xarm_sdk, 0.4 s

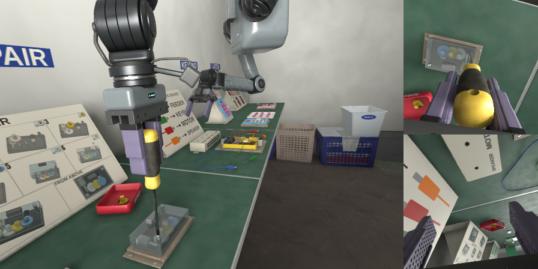R 292 50 160, 35 51 -79, -82 58 0, 94. L 391 701 192, 0 0 -100, 40 92 -1, 36. Base. Camera 309 1042 320, -3 -97 -25, -100 5 -7
right.set_servo_cartesian([291.6, 50.0, 160.2, 179.8, 38.2, -125.4])
right.set_gripper_position(850)
left.set_servo_cartesian([391.2, 701.1, 192.4, -179.7, -0.1, 156.7])
left.set_gripper_position(323)
base.move(0.0, 0.0, 0.0)

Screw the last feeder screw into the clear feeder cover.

right.set_servo_cartesian([291.3, 49.1, 160.1, 179.8, 38.1, -125.3])
left.set_servo_cartesian([391.7, 701.5, 188.3, -179.7, 0.0, 104.5])
left.set_gripper_position(0)
base.move(0.0, -0.1, 0.0)
